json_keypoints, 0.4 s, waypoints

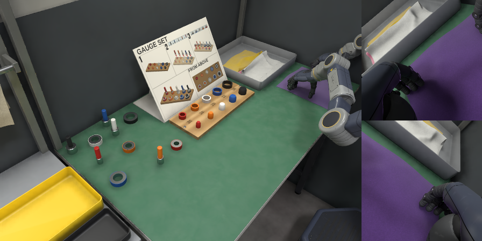R 510 -302 855, 2 1 -100, 100 -5 2, 70, tips 14 4 124, 21 89 125, 4 89 125, -13 89 122, -28 91 108. L 520 -123 856, 0 -13 -99, -97 24 -3, 70, tips 15 -5 124, 21 -89 125, 4 -89 125, -12 -90 122, -27 -88 109. Base. Camera 193 1034 1602, 51 -56 -65, -74 -67 0
{"right": {"points": [507.3, -302.4, 975.3, 465.5, -299.3, 854.3, 554.9, -304.1, 856.3], "thumb": [14.3, 4.3, 124.3], "index": [21.1, 88.9, 125.2], "middle": [4.0, 88.8, 125.4], "ring": [-12.7, 89.4, 121.6], "little": [-27.7, 91.4, 108.5]}, "left": {"points": [519.7, -107.5, 975.0, 476.3, -111.8, 854.6, 563.1, -133.4, 857.4], "thumb": [14.7, -4.5, 124.4], "index": [20.9, -89.2, 125.4], "middle": [4.3, -88.9, 125.2], "ring": [-12.3, -89.5, 121.9], "little": [-26.6, -88.0, 109.4]}, "base": [0.0, 0.0, 0.000]}

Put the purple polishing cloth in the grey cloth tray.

{"right": {"points": [506.6, -302.2, 972.2, 477.8, -299.6, 851.3, 542.3, -303.2, 853.2], "thumb": [15.5, 17.4, 124.1], "index": [21.1, 75.6, 125.2], "middle": [4.0, 76.2, 125.5], "ring": [-12.7, 76.7, 121.7], "little": [-27.7, 77.7, 109.3]}, "left": {"points": [518.6, -107.2, 972.1, 487.6, -114.6, 851.9, 550.9, -130.2, 854.2], "thumb": [14.8, -17.5, 124.3], "index": [20.9, -76.5, 125.4], "middle": [4.3, -76.2, 125.2], "ring": [-12.2, -77.8, 121.9], "little": [-27.6, -79.0, 109.4]}}
